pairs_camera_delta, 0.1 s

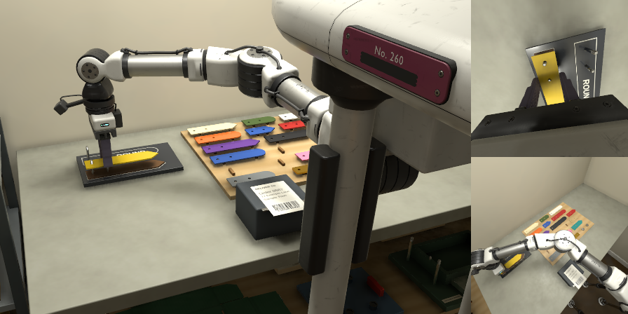R -307 1 1237, 0 89 45, -37 -42 83, 39. Base. Camera 620, 1 -89 -45

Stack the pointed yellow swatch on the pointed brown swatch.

position x=+0 y=+5 z=+3 grip=-10 | base forward=+0 left=+0 turn_left=+0.0
